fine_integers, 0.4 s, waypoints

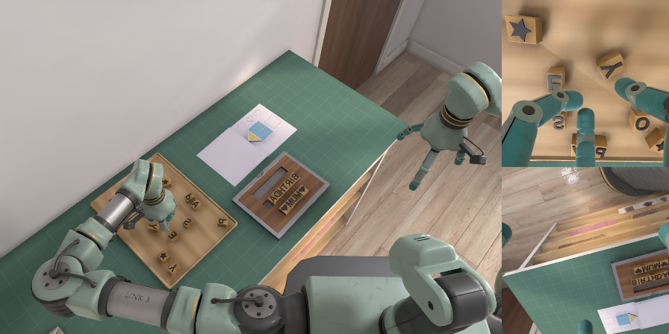R 423 -179 307, 0 0 -100, 0 100 0, 142, tips 0 -82 147, 71 41 147, -71 41 147. L 367 479 62, 0 0 -100, 20 98 0, 26, tips 0 40 147, 10 -6 146, -10 -6 146. Base. Camera -81 236 1046, 54 0 -84, 1 -100 1
42266,-17913,30685,-30,-31388,-1,14210,0,-8183,14668,7073,4074,14674,-7075,4073,14674,36706,47854,6160,3105,31238,-4,2617,0,4006,14697,994,-565,14647,-1037,-555,14646,0,0,0

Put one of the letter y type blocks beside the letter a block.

42284,-17955,30677,-33,-31394,-14,14210,0,-8180,14669,7073,4070,14675,-7073,4070,14675,36113,50231,5599,2654,31265,-14,2639,0,4007,14694,1056,-627,14650,-1051,-553,14643,-2,0,-3
